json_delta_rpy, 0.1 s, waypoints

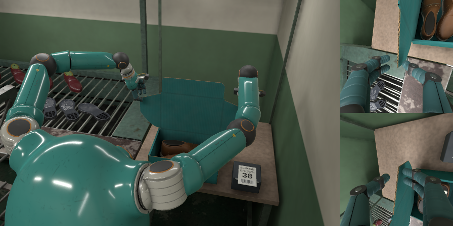R 719 -326 1056, 45 5 -89, -87 -18 -45, 28, tips 0 -23 145, 12 21 146, -12 23 146. L 628 137 1055, 42 -16 -89, -89 -28 -36, 26, tips 0 22 145, 12 -22 146, -12 -22 146. Base. Camera -460 -444 1756, 78 31 -55, 38 -93 1

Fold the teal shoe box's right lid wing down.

{"right": {"position": {"x": 0.4, "y": -0.9, "z": -18.0}, "rotation": {"roll": 0.3, "pitch": 0.4, "yaw": -0.4}, "grip": 0.18, "thumb": {"thumb_x": 0.0, "thumb_y": 3.0, "thumb_z": 1.0}, "index": {"index_x": 0.0, "index_y": -2.0, "index_z": 1.0}, "middle": {"middle_x": 0.0, "middle_y": -2.6, "middle_z": 1.0}}, "left": {"position": {"x": 0.9, "y": -4.0, "z": -17.0}, "rotation": {"roll": 0.1, "pitch": 0.5, "yaw": 0.1}, "grip": 0.16, "thumb": {"thumb_x": 0.0, "thumb_y": -3.0, "thumb_z": 1.0}, "index": {"index_x": 0.0, "index_y": 4.0, "index_z": 1.0}, "middle": {"middle_x": 0.0, "middle_y": 4.0, "middle_z": 1.0}}, "base": {"forward": -0.5, "left": 0.6, "turn_left": 0.0}}
